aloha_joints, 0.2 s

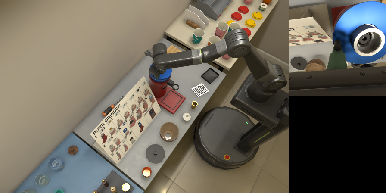R joints -39 55 50 0 77 41, 606 365 300, -3 -1 -100, -3 -100 1, 0. Torso joints 532. Base. Camera 235 1036 1450, 27 -39 -88, -79 -61 3
[-0.686, 0.952, 0.868, 0.007, 1.348, 0.713, 0.00, 0.532, 0.000, 0.000, 0.000]

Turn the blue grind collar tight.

[-0.659, 1.012, 0.750, 0.007, 1.402, 0.686, 0.00, 0.532, 0.000, 0.000, 0.000]
